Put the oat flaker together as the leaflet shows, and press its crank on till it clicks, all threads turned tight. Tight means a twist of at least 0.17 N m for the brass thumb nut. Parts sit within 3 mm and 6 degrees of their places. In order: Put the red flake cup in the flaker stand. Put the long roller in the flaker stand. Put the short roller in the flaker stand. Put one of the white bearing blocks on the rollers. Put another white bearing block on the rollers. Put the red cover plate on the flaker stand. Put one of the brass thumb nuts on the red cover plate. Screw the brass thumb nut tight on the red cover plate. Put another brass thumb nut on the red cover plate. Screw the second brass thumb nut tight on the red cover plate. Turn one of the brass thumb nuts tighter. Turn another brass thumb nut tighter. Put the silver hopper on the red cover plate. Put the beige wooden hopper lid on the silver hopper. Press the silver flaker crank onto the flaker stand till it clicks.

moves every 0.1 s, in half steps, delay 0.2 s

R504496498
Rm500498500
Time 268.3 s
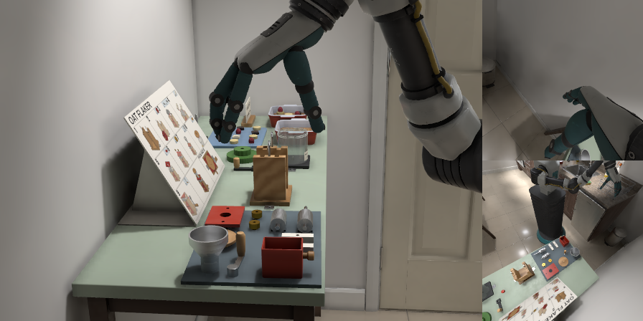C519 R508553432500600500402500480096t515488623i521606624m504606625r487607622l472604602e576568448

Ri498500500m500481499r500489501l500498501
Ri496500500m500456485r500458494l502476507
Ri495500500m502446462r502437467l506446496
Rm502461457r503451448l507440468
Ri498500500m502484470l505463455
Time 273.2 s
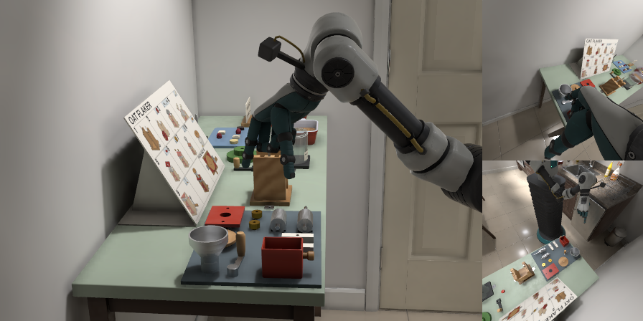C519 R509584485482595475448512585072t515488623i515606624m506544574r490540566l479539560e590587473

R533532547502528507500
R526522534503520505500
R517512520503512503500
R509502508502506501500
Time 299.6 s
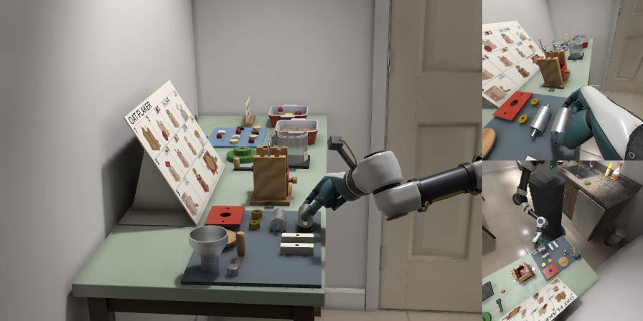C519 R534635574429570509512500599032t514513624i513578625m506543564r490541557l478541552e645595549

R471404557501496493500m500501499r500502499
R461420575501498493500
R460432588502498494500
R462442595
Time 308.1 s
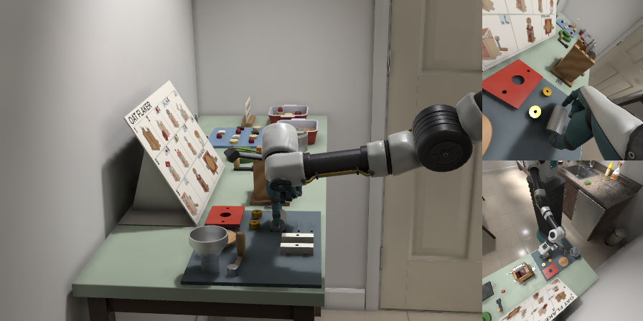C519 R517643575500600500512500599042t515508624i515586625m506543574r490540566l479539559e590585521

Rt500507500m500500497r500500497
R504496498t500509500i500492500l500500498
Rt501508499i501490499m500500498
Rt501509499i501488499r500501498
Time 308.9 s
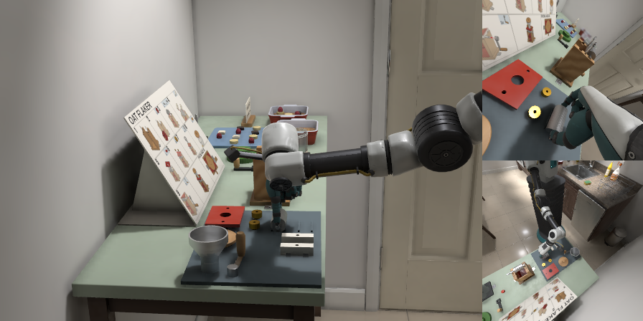C519 R517643576500600500513500599033t515514624i515581625m506543570r490541562l479539556e590585522

R503406500t501517498i502483498r500500499
R503384497t501519497i502482497m500500499r500500499l500500499
R501376490500498500500
R497378482t501521496i501480496m500500498r500501499l500500499
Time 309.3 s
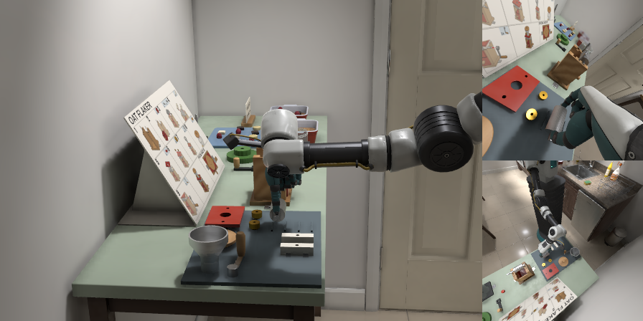C519 R517631575500600500512500599033t515514625i516579626m506544568r490541561l479540555e592585525

R494382479500498500500t501522496i501479496r500501499
R496384478500498500500t502523496i502477496r500501499l500500499
R497386479
R499398483t502525495i503475495m500500499r499500499l500501499
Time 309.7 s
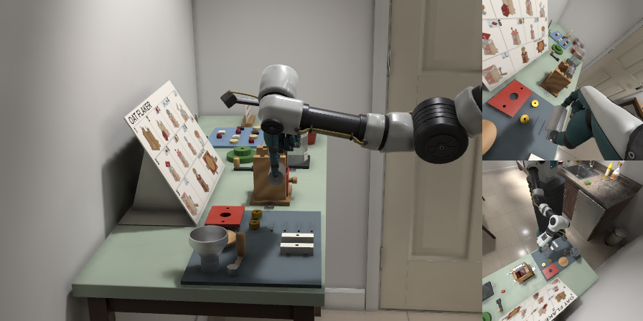C519 R516611573500600500511500599033t515514624i515579625m506544566r490542560l478540554e590582526

R499420486500498500500t502526494i503474494r499500499
R499446489t502527494i503473494r500500498l501501499
R501472493t502528494i503472494m500501499
R503488497t502529494i503471493
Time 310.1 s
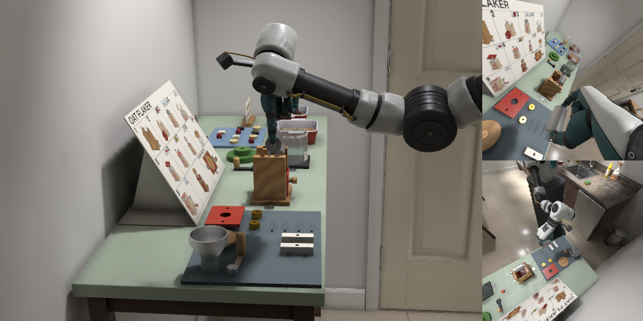C519 R515592570500600500510500599032t515514624i515579626m506544566r490542559l478541553e584576525

Rt502530493i503470492m500500499r500501499l500500499
Rt502532492i502469492m500500499
R504494498500500500500i502468492
B500496499
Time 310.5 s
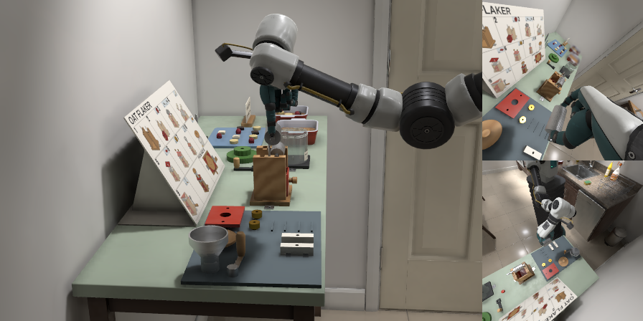C519 R515589569500600500510500600033t515514624i516579626m506545565r490542557l479542552e583575525

B500490498
R502494501 B499482497
B499474496
B498468494
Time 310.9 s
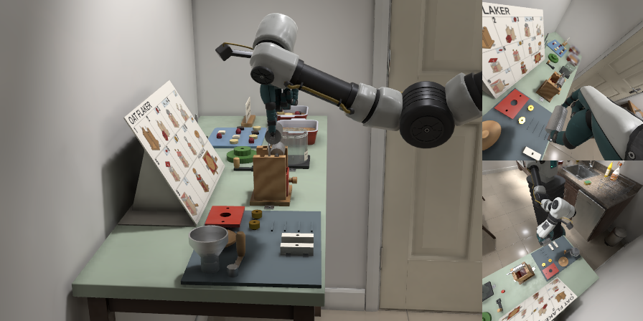C519 R515589570500600500510500600032t515514624i514579625m506545564r490543557l478541551e583575527

B498463493
B498458493
B498455492
B498453492
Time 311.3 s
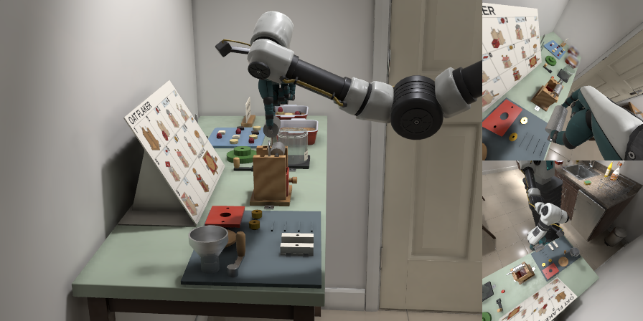C519 R515589587500600500512500599032t515515624i514579625m506545564r490543557l478541551e583575541

B498452491
B498451492
B498453492
B498455492
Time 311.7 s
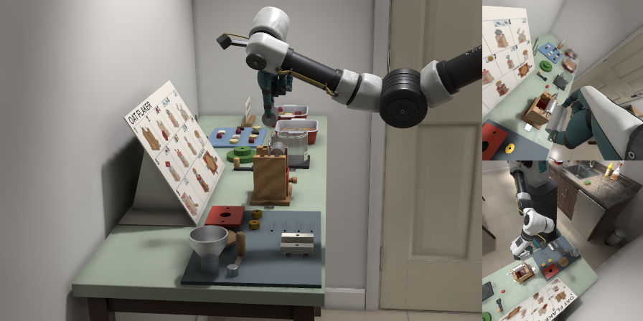C519 R515589612500600500514500599032t515515624i514579625m506545564r490543557l478541551e582575568

B498460492
Rt501532492m500500499r500500499l500500499 B498465494
B499470495
B499476496
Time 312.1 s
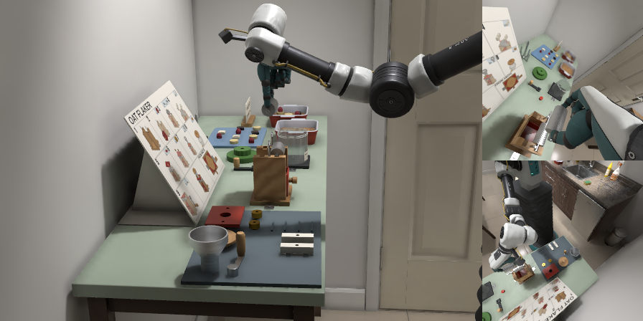C519 R516589632500600500516500599032t515515624i514579625m506545564r490543557l478541551e581575583

B499483497
B500491498
hold
hold
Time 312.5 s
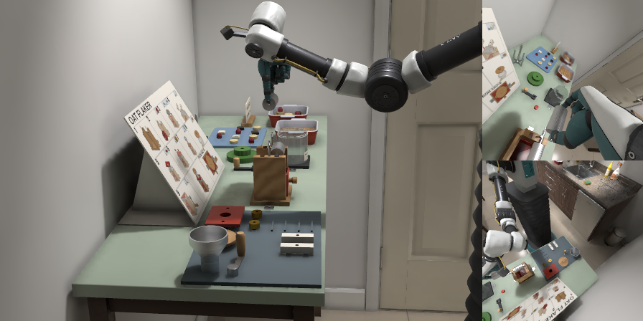C519 R516589644500600500518500598032t515515624i514579625m506545563r490543556l478541551e581575594

hold
hold
hold
R496494483500498500500
